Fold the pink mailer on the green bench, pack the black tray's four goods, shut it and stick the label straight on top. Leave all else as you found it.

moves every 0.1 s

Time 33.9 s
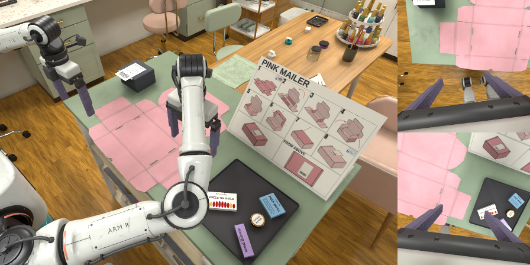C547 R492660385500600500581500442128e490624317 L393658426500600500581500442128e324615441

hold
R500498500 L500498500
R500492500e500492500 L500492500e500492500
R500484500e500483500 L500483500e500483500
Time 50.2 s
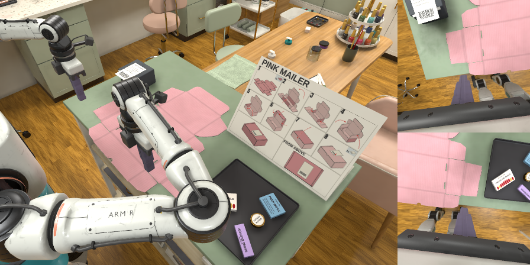C547 R461665367503600498568496426000e498608306 L390665444498600503568504426000e318609456

hold
hold
hold
hold
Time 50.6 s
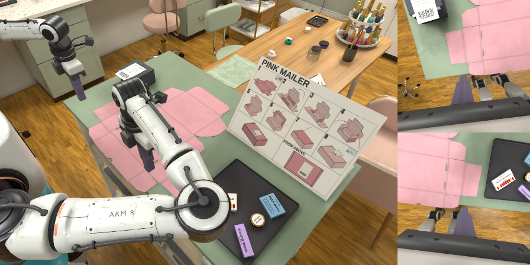C547 R461665367503600497568496426000e498608306 L390665444498600503567504426000e318609456

R500525500 L500525500
R500550499 L500549499
R501559499 L500559499499500500500
R501554499 L500554499
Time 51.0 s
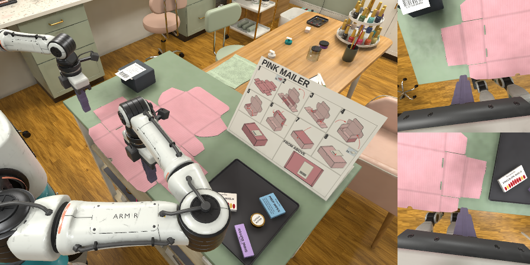C547 R461682367503600497568496427000e498616305 L390682444497600502568504426000e318616456

R500533499 L500533499
R500511500 L500510499
hold
hold
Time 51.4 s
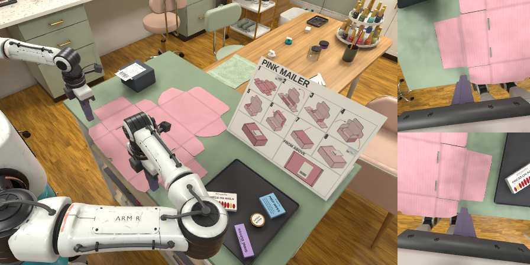C547 R461691367503600497568496427000e498620304 L390691444498600502567503426000e318619455

L500501501
R500502500 L500502501
R500504500 L500504500
R500505500 L500506500
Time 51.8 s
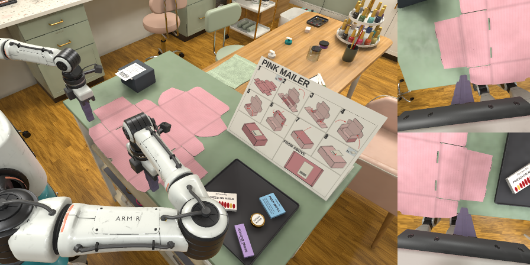C547 R461692367503600497568496426000e498621304 L390692444498600502568503426000e318620455

R500505501 L500506500
R500506501 L500506500500499500500
R500506500 L500505500
R500506500500500501500 L500505500
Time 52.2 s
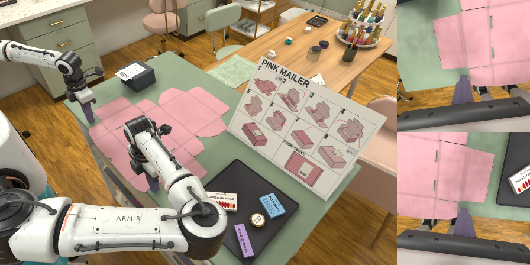C547 R461694367503600497568496426000e497622304 L390694444498600502568503427000e318621455

R500505500 L500505500
R500505500 L500506500
R500506500 L500506500e502500500
R500506500 L500506500e503499500
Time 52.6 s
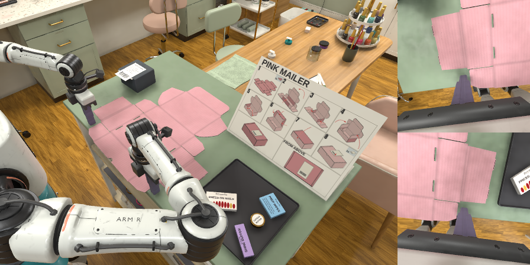C547 R461697367502600497568497426000e497623304 L390697444498600502568503427000e318622455

R500506500 L500505500
R500507500500499500500 L500507500
R500500500500500500500 L500500500
hold
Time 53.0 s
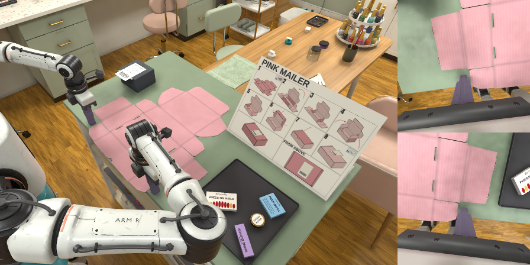C547 R461697367502600498568497427000e497623304 L390697444498600502568503427000e318621455

hold
hold
hold
hold
R500502500499499500500 L501503500
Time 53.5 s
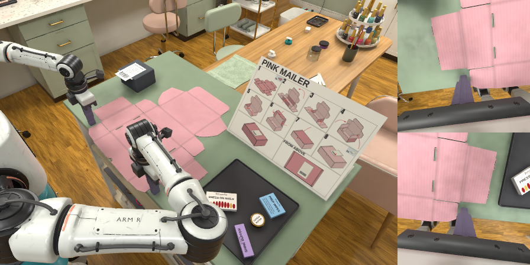C547 R461697367502600498568497426000e497623304 L390697444498600502568503427000e318621455

R500504499 L501504500500501500500
R500505499 L501505501
R499505500 L502505500
R497504502 L503504498500500501500
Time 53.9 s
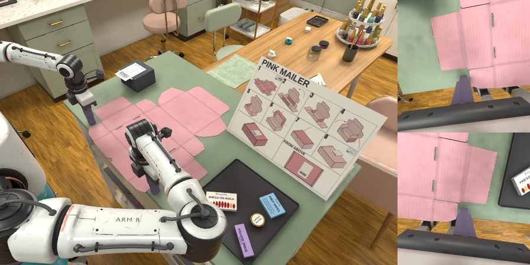C547 R461697367503600498568497427000e497623304 L390697444498600502568503426000e318621455

R495504505 L506504495
R492504507 L508504492
R491503509 L509504491
R492503507 L507504493499501499500
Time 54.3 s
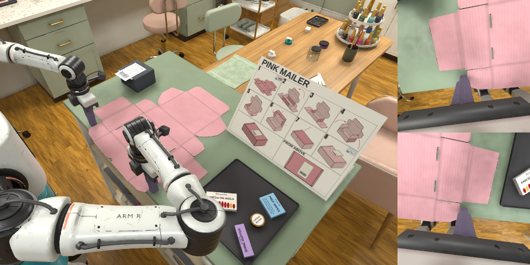C547 R460697369503600496568495427000e497624307 L392697442496600504568505427000e321622455

R496502505 L505503495
R498497505501499501500 L504498495499500499500
R501492509501498501500 L504493495498499499500
R509492517502494501500 L503492495498495499500
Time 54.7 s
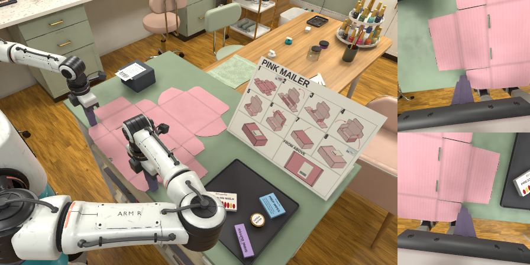C547 R460696370504600495569494428000e497623309 L392696442496600504569506428000e321622455

R514494524502491502500 L502496495499492498500
R509490522502493502500 L502504496499494498500
R500483517502496501500 L503509497499497499500
R490477516 L502508497
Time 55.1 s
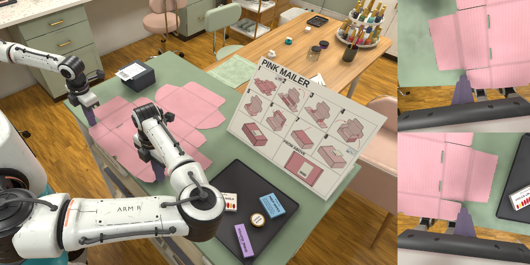C547 R465691376504600495575494434000e497621313 L391697442496600504575506434000e321622455

R482475519503499502500 L502503498
R473481526506500506500e498495515 L501503499
R466491531510500510500e497501512 L501503499
R464505531512499514500e498512502
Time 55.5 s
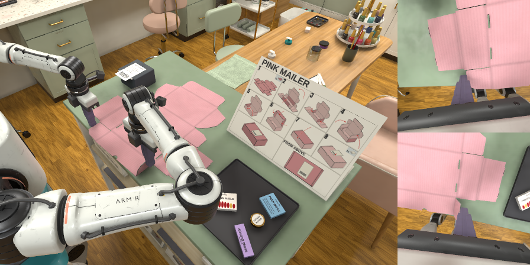C547 R455683386497600502575504434000e495619320 L391697442496600504575505434000e320622455

R469512528514500515500
R477520522514500514500
R484524515512500512500
R491522509508500509500
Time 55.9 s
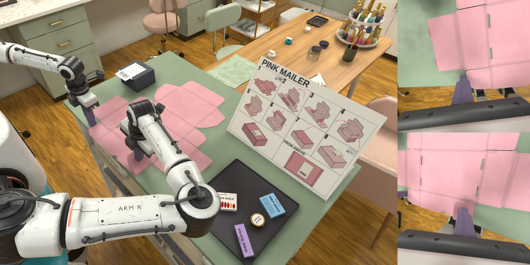C547 R444691395477595520572531438000e495628315 L391697442497600503575505434000e320622455

R495517505504500505500
R498510502502500502500 L502503498
R500504500501500501500 L504503496
L506503495
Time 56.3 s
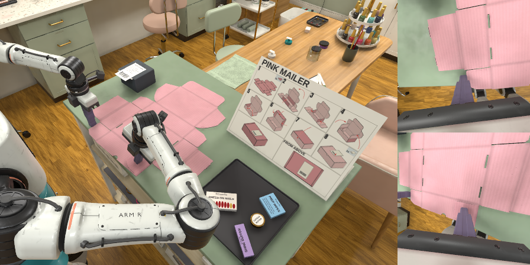C547 R443695396472593525570537439000e494631312 L391697442496600504575505434000e321622455

L507503493
hold
L507502493498501498500
L507496494
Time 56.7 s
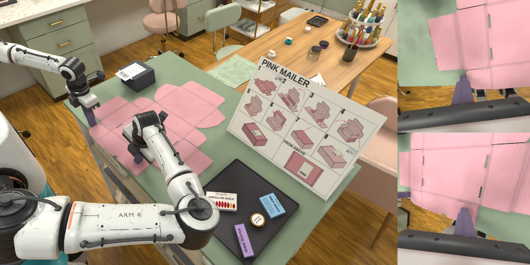C547 R443695396472593525570537439000e494631312 L391697442495600504576506435000e322622455

L507489493
R498503501 L508481494
L510478492
L515476487498500498500
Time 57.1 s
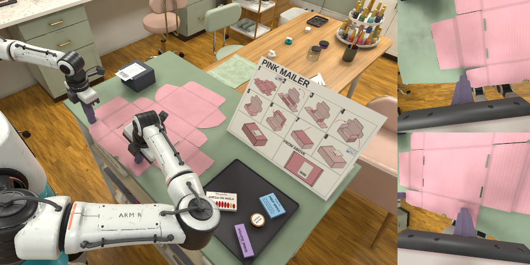C547 R443695396472593524570537439000e494631312 L393690440496600504575506434000e323620456

L521477482497500497500e517490502
L528484475493501492500
L533495470489501488500
L532509470487501486500
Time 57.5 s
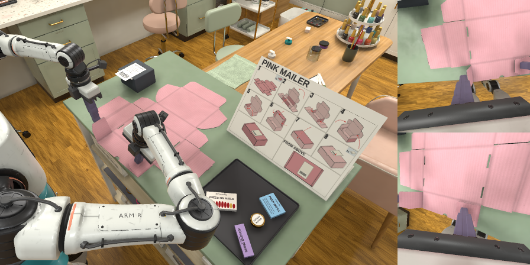C547 R443695396472593524570537439000e494631312 L403683431505600495575493434000e328619456

L529515475487500485500
L521520482488500487500
L514522488490500489500
L508521493493500492500
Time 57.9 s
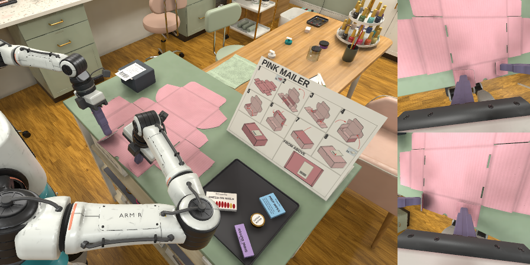C547 R443694396472593525570537439000e494631312 L413689423522596480572471437000e324627455

L504517497496500495500
L502510499
hold
hold
hold
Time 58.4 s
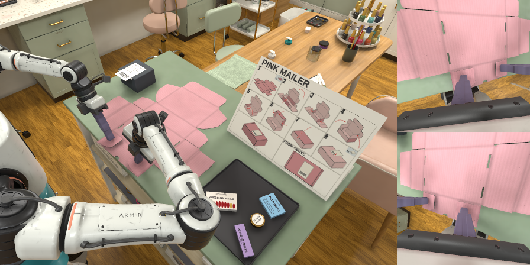C547 R443694396472593525570537439000e494631312 L414695421528593475570463439000e322629454

R500500499499500499500 L500498501501500501500
R504481497495500495500 L497479505504500505500
R510460495491500491500 L494459511508500509500e518473507
R524454496490500489500 L492455524510500511500
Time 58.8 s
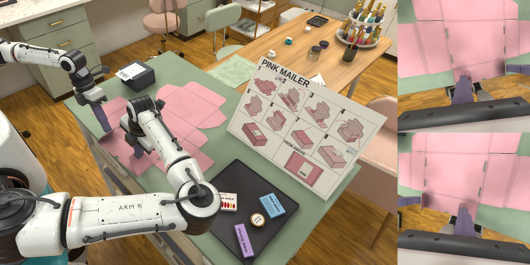C547 R446684395481597517573526437000e495626316 L413683425520597483572474436000e326624455

R538462496490500489500 L492462537510500511500
R547472502491500490500 L497472546509500510500
R549482508492500492500e499479512 L502482549508500509500
R550493516494500494500 L510493551506500507500
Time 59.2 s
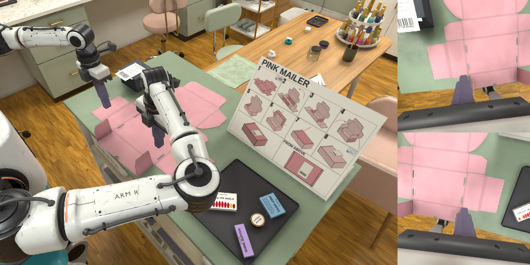C547 R467673397494600505575508434000e495615322 L412673445506600495575492434000e333615457

R550501523496500495500 L517501552504500505500
R551506526496500495500 L520506553504500504500e528494497
R550508527497500495500 L520509553504500504500
R547512524498500495500e488499528 L520512550504500503500
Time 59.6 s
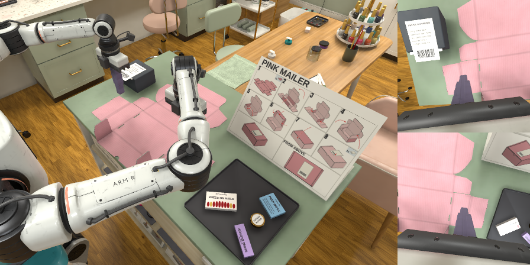C547 R488676408499600499575500434000e491614333 L420676468498600499575500434000e345613455

R544519521498500496500e486501526 L517519545504500502500
R536533515499500497500e488508520 L511533537
R527542510 L506542528
R515529505 L503529516
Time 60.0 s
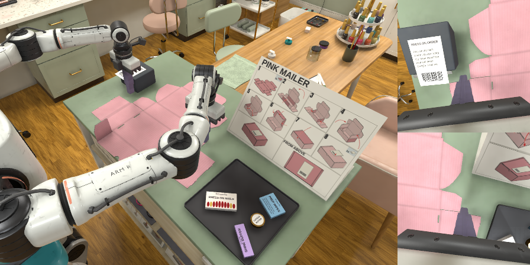C547 R502689414501600496575496434000e486617342 L424689482497600501575503434000e357617452

R505510502 L501510506
hold
R500501500 L500501500501500500500
hold
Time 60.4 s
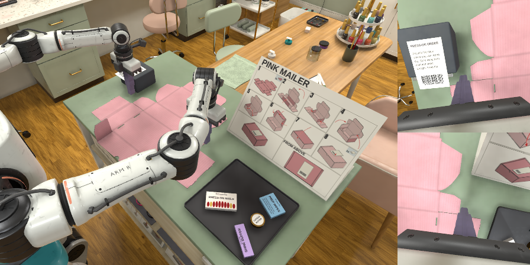C547 R502690414503600497575496434000e485618343 L424690483497600502575504434000e357618451

hold
hold
R502511499 L503511499
R505522498 L505521498
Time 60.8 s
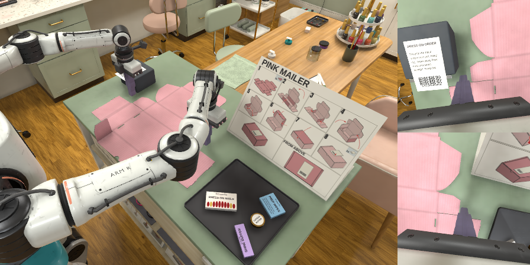C547 R503693414503600497575496434000e485619342 L425693482497600502575504434000e358619451

R504522498 L504521498
R501514500 L501514500
R499506500 L500507500
hold
